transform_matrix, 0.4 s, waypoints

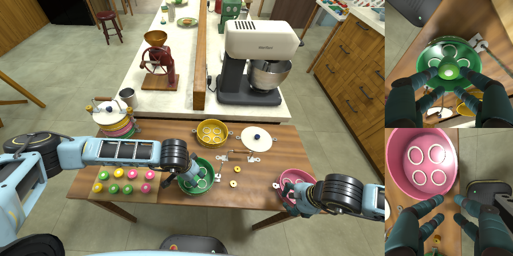R 292 -323 84, 17 -1 -98, -98 6 -17, 15, tips 19 -16 131, 19 16 131, -19 16 131, -19 -16 131. L 362 21 98, 19 -19 -96, 70 71 0, 33, tips 19 24 131, 19 -25 131, -19 -14 129, -19 16 129. Base. Head 4 53. Camera 127 3 682, 60 4 -80, 6 -100 0
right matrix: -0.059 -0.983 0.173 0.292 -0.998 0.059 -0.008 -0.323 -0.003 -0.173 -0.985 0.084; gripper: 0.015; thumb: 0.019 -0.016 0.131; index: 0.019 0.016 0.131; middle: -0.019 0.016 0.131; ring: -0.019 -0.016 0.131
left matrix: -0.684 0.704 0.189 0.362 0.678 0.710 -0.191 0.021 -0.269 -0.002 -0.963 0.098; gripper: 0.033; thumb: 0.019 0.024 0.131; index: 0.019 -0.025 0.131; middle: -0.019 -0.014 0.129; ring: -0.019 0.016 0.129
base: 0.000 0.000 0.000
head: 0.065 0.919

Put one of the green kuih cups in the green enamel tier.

right matrix: -0.059 -0.983 0.173 0.292 -0.998 0.059 -0.008 -0.323 -0.002 -0.173 -0.985 0.083; gripper: 0.016
left matrix: -0.682 0.704 0.195 0.363 0.678 0.710 -0.190 0.022 -0.272 0.003 -0.962 0.056; gripper: 0.018; thumb: 0.019 0.018 0.130; index: 0.019 -0.015 0.129
head: 0.064 0.918
